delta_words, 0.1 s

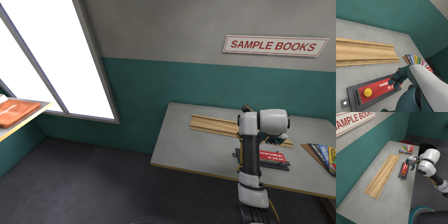R 415 487 366, 0 100 0, 87 0 49, 51, tips 15 14 124, 23 79 125, 6 79 125, -10 40 66, -22 39 59. Base. Camera 662, 0 64 77, 100 0 0

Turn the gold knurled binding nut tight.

done
